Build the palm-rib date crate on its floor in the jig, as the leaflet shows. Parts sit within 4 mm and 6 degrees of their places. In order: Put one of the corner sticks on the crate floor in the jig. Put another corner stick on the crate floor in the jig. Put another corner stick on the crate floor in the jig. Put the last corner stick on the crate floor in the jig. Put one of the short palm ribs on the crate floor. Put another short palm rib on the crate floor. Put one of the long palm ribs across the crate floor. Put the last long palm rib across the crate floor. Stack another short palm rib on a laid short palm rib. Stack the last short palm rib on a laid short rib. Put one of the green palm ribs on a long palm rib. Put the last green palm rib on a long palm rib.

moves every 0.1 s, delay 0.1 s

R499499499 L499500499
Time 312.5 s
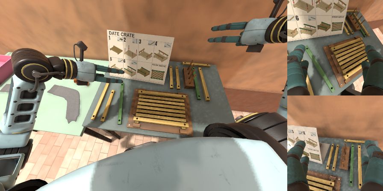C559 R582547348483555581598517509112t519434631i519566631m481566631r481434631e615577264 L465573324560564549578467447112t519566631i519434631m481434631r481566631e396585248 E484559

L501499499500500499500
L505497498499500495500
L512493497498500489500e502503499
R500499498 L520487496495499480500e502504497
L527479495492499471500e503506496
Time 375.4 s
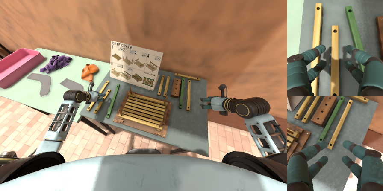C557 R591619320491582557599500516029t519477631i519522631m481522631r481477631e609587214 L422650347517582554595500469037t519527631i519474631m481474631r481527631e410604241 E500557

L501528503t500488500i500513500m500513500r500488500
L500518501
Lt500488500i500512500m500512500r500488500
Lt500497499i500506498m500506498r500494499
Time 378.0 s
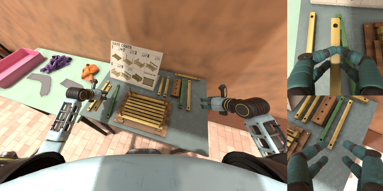C557 R591619320491582557599500516029t519477631i519522631m481522631r481477631e608587214 L434635344517582555595501469000t519508627i519498625m481485631r481516631e411604240 E500557

L554453488
L561465487500499499500
L567480485
L568489485
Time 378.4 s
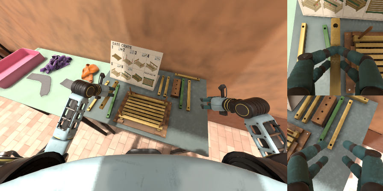C557 R591619320491582557599500516029t519477631i519522631m481522631r481477631e608587214 L452623340516582555596500470000t519508627i519498625m481485631r481516631e417607245 E500557

L561495487e527508510
L549498489
L530499492
hold
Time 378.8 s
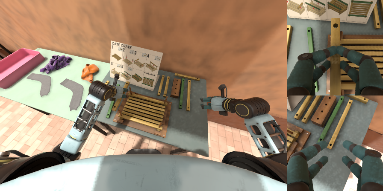C557 R591619320491582557599500516029t519477631i519522631m481522631r481477631e608587214 L470622337516582555596500471000t519508627i519498625m481485631r481516631e425609247 E500557

L504499498
hold
hold
hold
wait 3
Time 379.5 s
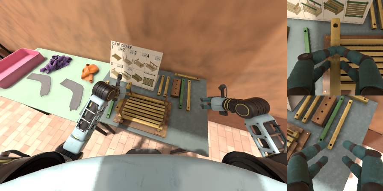C557 R591619320491582557599500516029t519477631i519522631m481522631r481477631e608587214 L471621337517582555596500470000t519508627i519498625m481485631r481516631e426609248 E500557

L499503498
L500507498
L500511498
L500513499
L499514499
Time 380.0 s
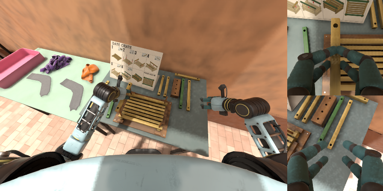C557 R591619320491582557599500516029t519477631i519522631m481522631r481477631e608587214 L471624337517582555596500470000t519508627i519498625m481485631r481516631e426609246 E500557

L499514499
L499517499
L499521499
L499528498
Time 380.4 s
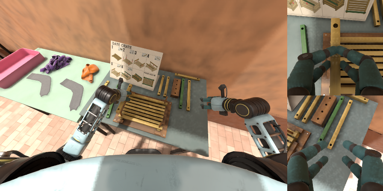C557 R591619320491582557599500516029t519477631i519522631m481522631r481477631e608587214 L471630337517582554596500470000t519508627i519498625m481485631r481516631e426610244 E500557

L499533498
L499536498
L499535498e498500492
L500530498e498500494
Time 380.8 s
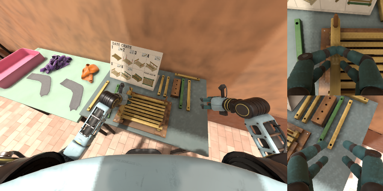C557 R591619320491582557599500516029t519477631i519522631m481522631r481477631e608587214 L471641337517582554596500470000t519508627i519498625m481485631r481516631e426610241 E500557

L500524498
L499515499
L499507499
hold
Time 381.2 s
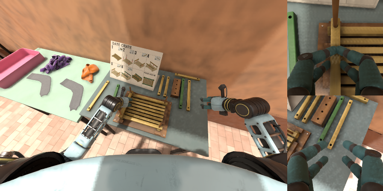C557 R591619320491582557599500516029t519477631i519522631m481522631r481477631e608587214 L471647337517582555595500470000t519508627i519498625m481485631r481516631e425610240 E500557

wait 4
Lt500492496i500513492m500529484r500472485
Lt500504501i500497500m500511494r500489494
Lt500516504i500480505m500493500r500506500
Lt500518504i500476506m500488501r500511501
Lm500487501r500512501
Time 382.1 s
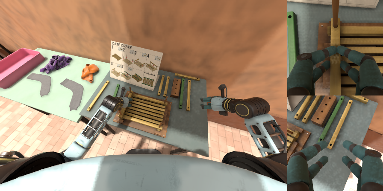C557 R591619320491582557599500516029t519477631i519522631m481522631r481477631e608587214 L471648337517582555595500470012t519517629i519489628m481482630r481519630e425610240 E500557

Lm500491501r500508501
Lm500497500r500503500
hold
L499490499r500499500
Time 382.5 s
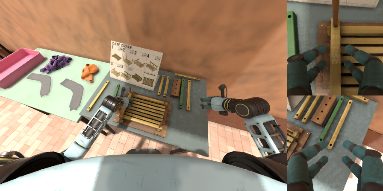C557 R591619320491582557599500516029t519477631i519522631m481522631r481477631e608587214 L471648336517582555595500470037t519527631i519474631m481472631r481528631e425610240 E500557

L499478499
L500462499
L500450499
L500443498e500498516
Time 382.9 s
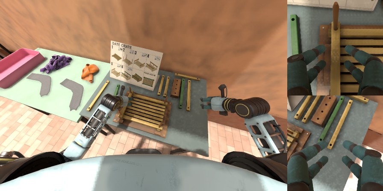C557 R591619320491582557599500516029t519477631i519522631m481522631r481477631e608587214 L471640336517582555596500470037t519527631i519473631m481472631r481527631e426610241 E500557

L499442497e500498519
L498448495
L497458494
L498472494
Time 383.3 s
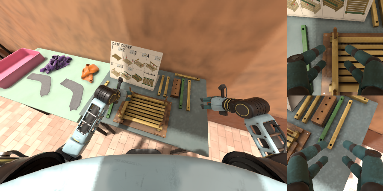C557 R591619320491582557599500516029t519477631i519522631m481522631r481477631e608587214 L471623336517582555595500470037t519527631i519473631m481472631r481527631e426609246 E500557

L499484496
hold
hold
hold
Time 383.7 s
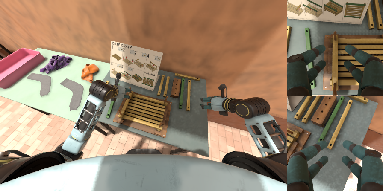C557 R591619320491582557599500516029t519477631i519522631m481522631r481477631e608587214 L471617335517582555596500470037t519527631i519473631m481472631r481527631e426609248 E500557

hold
B505499500
B514497500
B521495500
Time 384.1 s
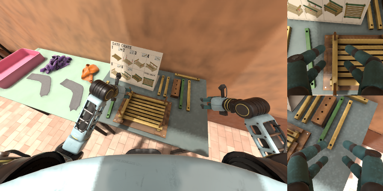C557 R591619320491582557599500516029t519477631i519522631m481522631r481477631e609587216 L471617335517582555596500470037t519527631i519473631m481472631r481527631e426609250 E500557

B519495500
hold
hold
hold
